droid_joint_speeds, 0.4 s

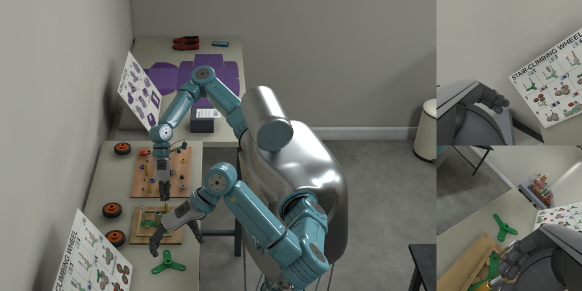R joints -34 106 26 124 125 -37 -52, 383 -249 97, 2 7 -100, 27 96 8, 14, tips 15 32 125, 23 61 126, 6 63 126. L joints 138 61 -83 99 93 -99 38, 464 328 422, 0 0 -100, -100 0 0, 96, tips 15 12 123, 21 -106 124, 4 -106 125. Torso joints 286. Base. Camera 668 1327 1437, -24 -78 -58, -96 29 0

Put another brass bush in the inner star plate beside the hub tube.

[1.00, -0.77, -0.14, -0.08, -0.54, -0.99, 0.75, 0.77, 0.000, 0.000, 0.000, -0.001, 0.001, 0.000, 0.000, -0.004, 0.001, 0.00, 0.00, 0.00, 0.00, 0.00, 0.00, 0.00, 0.00, 0.000, 0.000, 0.000, 0.000, 0.000, 0.000, 0.000, 0.000, 0.000, 0.000, 0.000, 0.000, 0.000]
